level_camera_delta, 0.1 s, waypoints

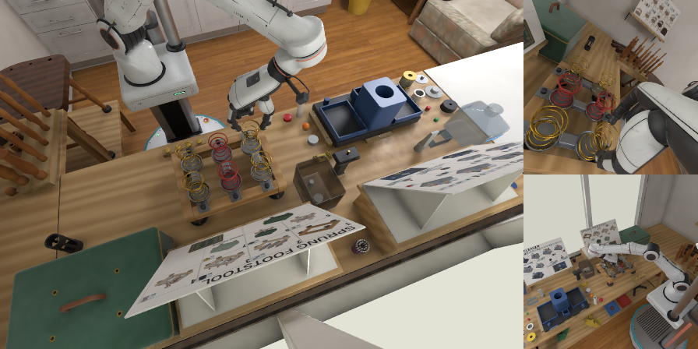R -50 591 478, -3 100 1, -100 -3 -7, 37, tips 21 26 176, 21 104 178, 9 64 89, -14 60 80, -31 59 72. Base. Camera 798, -2 89 46, 100 2 0

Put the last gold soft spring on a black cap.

R498504498500500500485t500510499i501491499m500500500r500500500l501500500 B500500500
